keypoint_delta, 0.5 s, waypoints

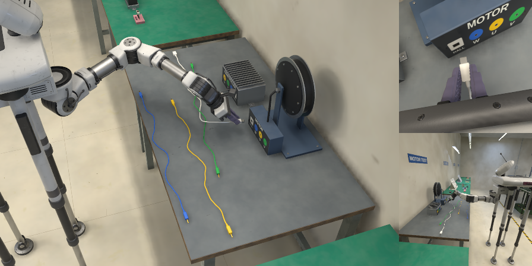R 140 1156 1308, 65 76 3, 5 0 -100, 16. Base. Camera 1222, -1 69 73, 100 1 0

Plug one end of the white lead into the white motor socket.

R509509487490501521498501553
